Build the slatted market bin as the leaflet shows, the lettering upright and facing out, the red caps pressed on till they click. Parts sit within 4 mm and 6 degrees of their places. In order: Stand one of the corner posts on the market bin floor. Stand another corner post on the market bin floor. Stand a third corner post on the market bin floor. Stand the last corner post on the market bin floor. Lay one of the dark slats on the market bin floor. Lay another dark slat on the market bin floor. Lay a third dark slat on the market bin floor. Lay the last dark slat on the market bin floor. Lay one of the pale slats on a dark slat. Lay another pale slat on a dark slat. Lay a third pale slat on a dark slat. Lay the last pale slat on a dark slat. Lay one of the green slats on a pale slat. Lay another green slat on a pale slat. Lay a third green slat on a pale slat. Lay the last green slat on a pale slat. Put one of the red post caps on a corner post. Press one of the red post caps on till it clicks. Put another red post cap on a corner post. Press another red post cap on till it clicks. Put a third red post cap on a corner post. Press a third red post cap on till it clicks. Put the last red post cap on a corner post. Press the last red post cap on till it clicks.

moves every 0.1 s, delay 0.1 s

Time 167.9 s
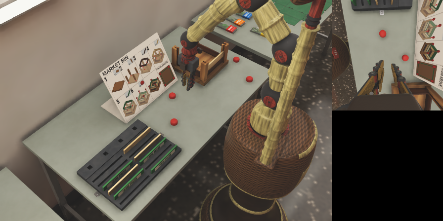C548 R517832580501600501423500564024e569681538

R469505450
R469505451
R469505451
R469505451
R469505451
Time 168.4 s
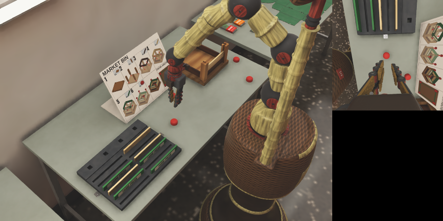C548 R501835554501600501423500564024e560683529

R469506451499501501500
R470509452
R471512456
R474515460
R479518466
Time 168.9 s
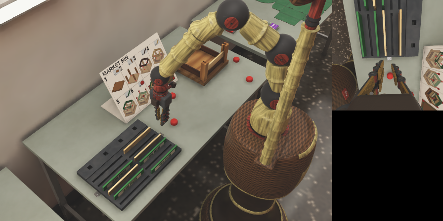C548 R484841528501600501423500564024e548689519

R483521473
R490522484
R495520492
R499515498
R500509500499500501500
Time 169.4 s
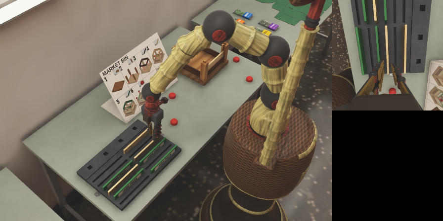C548 R479851520501600501423500564024e539696516

R501504501
hold
hold
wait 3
R502498502
hold
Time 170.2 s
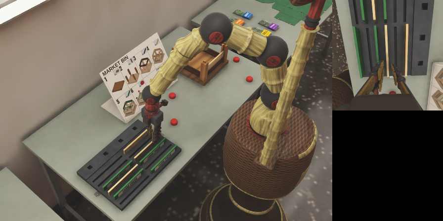C548 R479853520500600500423500564024e539697517

hold
hold
R501509500
R501519500
R501523500
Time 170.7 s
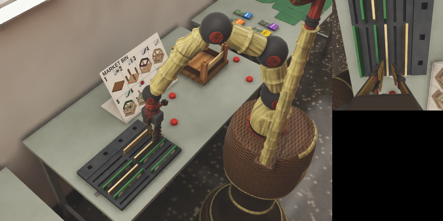C548 R479855521500600500423500564024e536699517

R500518500500500500500
R502510500
hold
hold
R501497500500500500476
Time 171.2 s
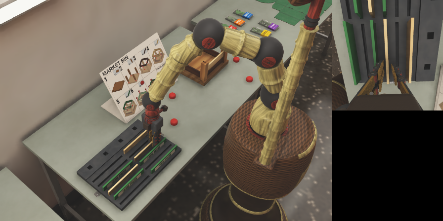C548 R479862521501600500423500564024e533703517

hold
hold
hold
hold
hold
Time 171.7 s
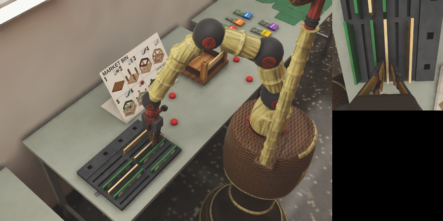C548 R479862520501600500423501564008e533703517

hold
hold
hold
hold
R502497500
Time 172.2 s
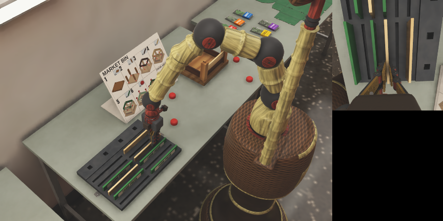C548 R479862520501600500423501564007e533703517

R502487500
R501476500
R501468501
R503467503499501500500
R507464512499504500500
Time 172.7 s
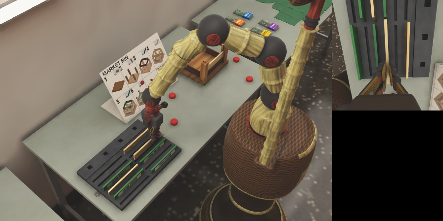C548 R479853521500600500423500564007e540696517

R512462524500508499500
R517465537500513499500
R521471545500517499500
R524477550500518499500
R524480552500519499500
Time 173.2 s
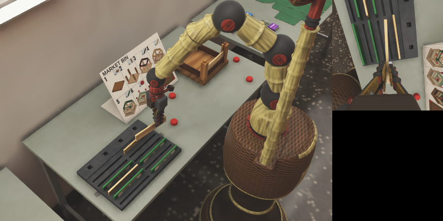C548 R487836539501600499440502580007e553686525

R525483553501519499500
R525484554501520499500
R526485554501520499500
R525485554501520499500
R525485554501520499500
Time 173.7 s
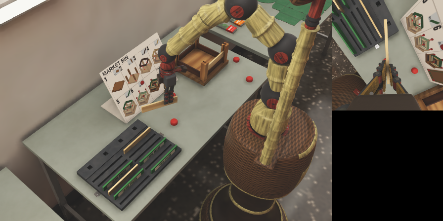C548 R498829563501600498468502595007e563682534

R525485554501519499500
R525485554501519499500
R526486554501520498500
R526486554501520498500
R525485554501520499500
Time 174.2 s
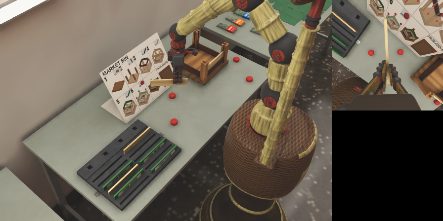C548 R510822590502600497502502600007e569681544

R525485554501520499500
R525486554501519499500
R526487554501519498500
R526488553501520498500
R524491552501520499500
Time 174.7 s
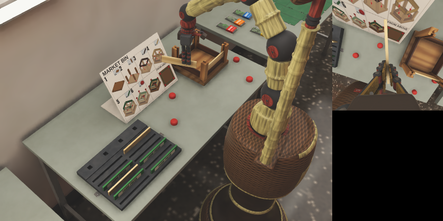C548 R524814621503600497539502592007e573682555

R523495550501519499500
R521502544501516499500
R517508536501513499500
R511515523501509499500
R506517511501505500500
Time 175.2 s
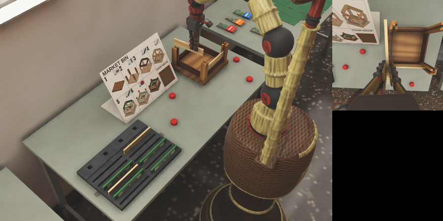C548 R533817641503600496562501579007e574688568

R502514503
R501509499501501500500
hold
hold
R500498499
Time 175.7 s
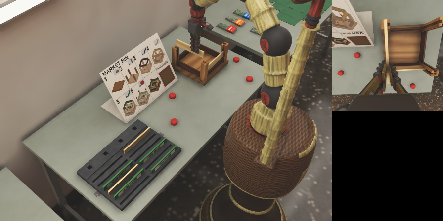C548 R533822643503600497563501577007e573691570

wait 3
R500498498
R500498497
R500498497
hold
hold
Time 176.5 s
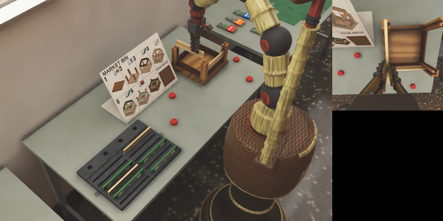C548 R533822642503600497563501577007e573690570

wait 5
R501500497
R502501497501500500500
R502503497
R502504498
R501505498
R501505499
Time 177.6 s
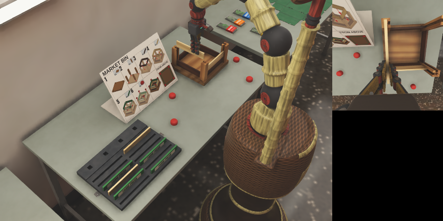C548 R534824642503600497563500577007e573691570

R500504499
R500504498
R500503499
R500503499
R500503499
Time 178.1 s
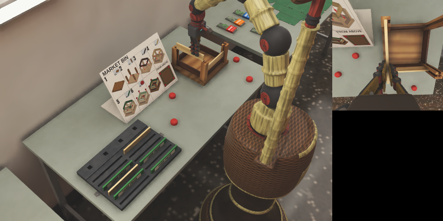C548 R534827642503600497563500577007e572692572

R500503499
R500503499
R500503499
R501502498
hold
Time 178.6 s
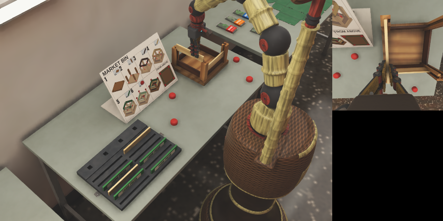C548 R534830642503600497563500577007e572694573

hold
hold
R501507498502500501500
R501517498503500503500
R501527497
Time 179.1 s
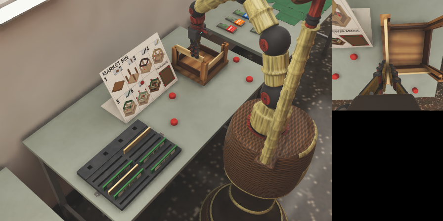C548 R534833642502600499563500577007e572694573

R501530498
R501529498
R500523499
R500515498
R500508498501500500513
